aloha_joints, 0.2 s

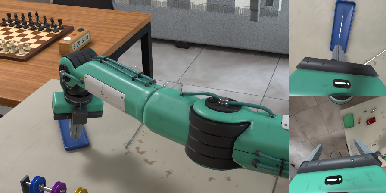R joints 132 33 -105 92 125 -97 57, 551 -153 275, 0 0 -100, 0 100 0, 110. L joints 96 16 -100 36 99 -72 154, 880 222 36, 29 -8 -95, -69 -71 -15, 0. Torso joints 460. Camera 243 911 651, 46 -74 -49, -86 -50 -5
[1.677, 0.278, -1.753, 0.620, 1.734, -1.256, 2.692, 0.00, 2.302, 0.572, -1.841, 1.609, 2.177, -1.698, 0.993, 1.00, 0.460]

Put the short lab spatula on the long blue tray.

[1.662, 0.276, -1.750, 0.616, 1.728, -1.244, 2.688, 0.00, 2.302, 0.571, -1.841, 1.609, 2.177, -1.698, 0.993, 1.00, 0.460]
